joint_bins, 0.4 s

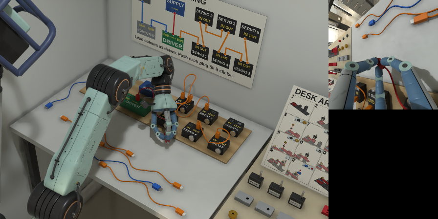R joints -5 27 77 -27 100 -37, 447 -73 54, -51 -49 -71, 48 52 -70, 16, tips 0 -22 147, 12 -5 143, -12 -6 143. Torso joints 56. Base. Camera -564 -673 1152, 66 40 -64, 56 -83 5

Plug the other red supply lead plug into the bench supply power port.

132 102 118 166 128 135 43 128 128 128 128 128 128 128 128 128 128 128 128 128
